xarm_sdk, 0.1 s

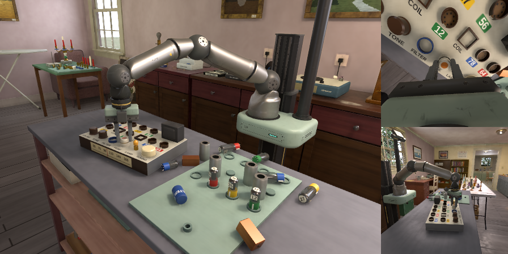R 700 -183 81, 0 0 -100, -84 54 0, 31. Base. Camera 1118 555 460, -67 -65 -37, -70 71 2
arm.set_servo_cartesian([700.0, -182.9, 80.8, -179.9, 0.2, -122.7])
arm.set_gripper_position(236)
base.move(0.0, 0.0, 0.0)

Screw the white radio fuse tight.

arm.set_servo_cartesian([700.6, -182.0, 84.1, -180.0, 0.1, -143.8])
arm.set_gripper_position(221)
